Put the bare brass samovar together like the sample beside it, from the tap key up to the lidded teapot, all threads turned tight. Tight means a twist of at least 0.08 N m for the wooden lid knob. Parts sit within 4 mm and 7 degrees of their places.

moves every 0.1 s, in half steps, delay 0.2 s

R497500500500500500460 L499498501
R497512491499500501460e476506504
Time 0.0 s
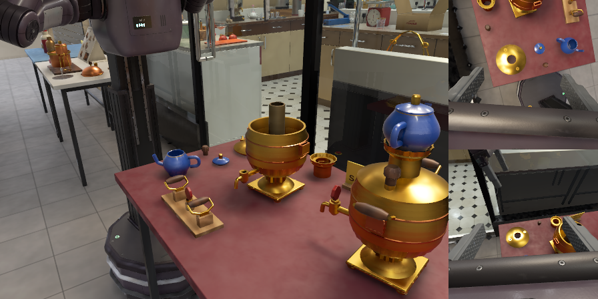C524 R462488531582550527538487408110e374506474 L520517569499590457404488476110e514471673

R499530476499500504460e441512511
R502550459500498506500e408512523 L496500501
R503568443500496508460e399510532
R503578435498496510463e428514529
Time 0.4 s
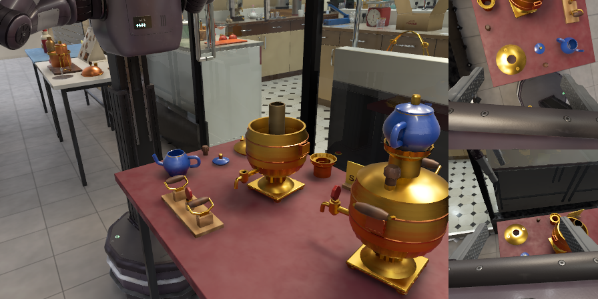C524 R463493527581552527538488408094e368507475 L521517569499590457404487476110e514471673

R503582435498498510500e453520524
R505584439498498510500
R503582441498498510500
R503582441498498510500
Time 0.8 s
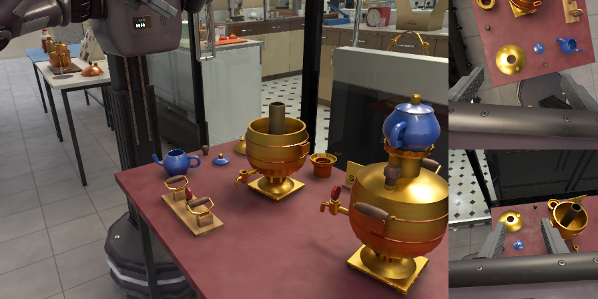C524 R464510513576558529541490410050e351510481 L520517569499590457404488476110e514471673

R502584439496498510500
R501586441496498510500
R499584442498498510500
R501584443498498510500
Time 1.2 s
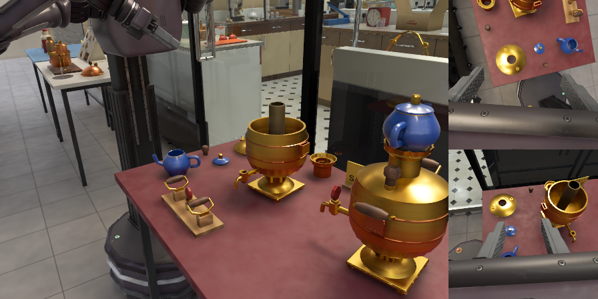C524 R465527501572563529544492411050e348514483 L520517569499590457404488476110e514471673

R501586443497498511500
R499586445497498511500
R498584443496498510500
R498584443497498508500
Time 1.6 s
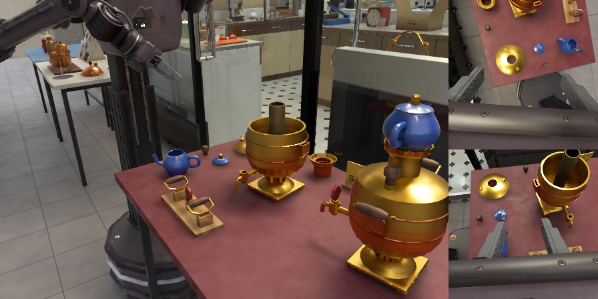C524 R465549486565570530547495412050e350518483 L520517569499590457404488476110e514471673

R498584443498498510500
R498586446497498511500e537508489
R498586446497498511500e538502488
R496586445496498510500e544506488
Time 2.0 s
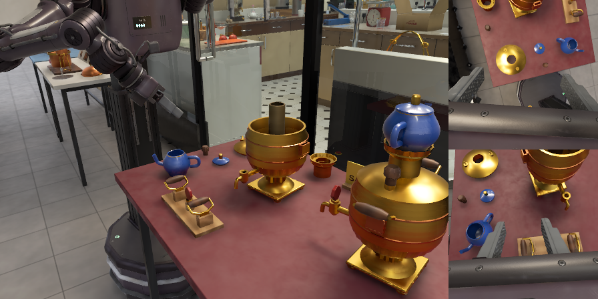C524 R465569473559575531549497413050e356522482 L520517569499590457404488476110e514471673

R498586446496498510500e550512491
R498588446497498508500e555504488
R498588449497498508500e559502489
R498576455
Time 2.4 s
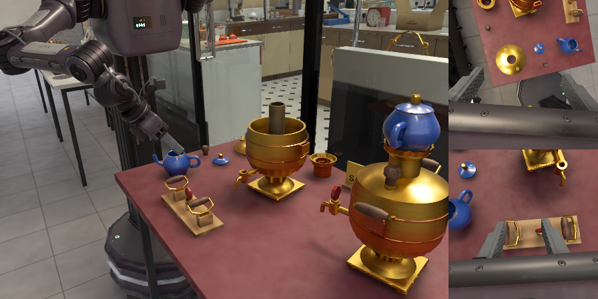C524 R465589460552580530551499414050e366524480 L520517569499590457404488476110e514471673

R500556469
R500536483
R501520493
R501508499
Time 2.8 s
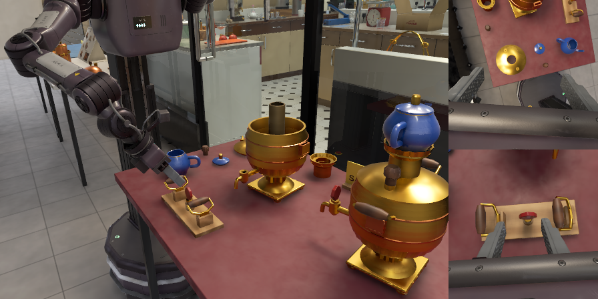C524 R465604452549582530552500414050e377525478 L520517569499590457404488476110e514471673

hold
hold
hold
hold
R497498503
